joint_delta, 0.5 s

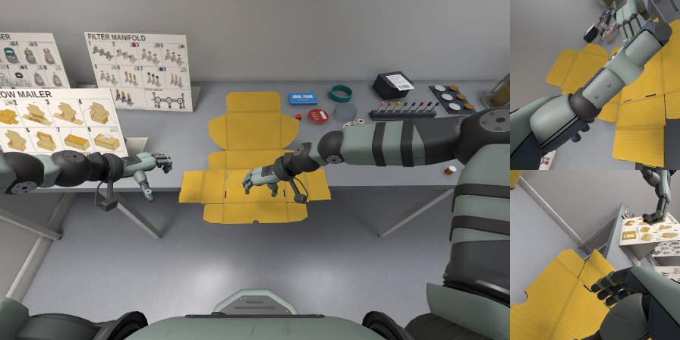R joints 108 29 52 108 18 -8 -91, 442 -16 899, 0 5 -100, 15 99 5, 65, tips 12 0 104, 18 78 106, 3 78 105, -11 79 102. L joints 155 43 -13 124 -14 -7 -78, 444 265 967, 10 -9 -99, -72 68 -14, 53, tips 103 -4 28, 19 -68 88, 4 -70 94, -11 -66 89. Torso joints 744. Base. Head 0 55. Camera 128 1 1466, 57 0 -82, 0 -100 0

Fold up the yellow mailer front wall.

R500500500501500500500499t500500500i500500500m500500500r500500500 L501500499501500500500483t496471513i500492506m500485505r500488506 B500500500 E500500
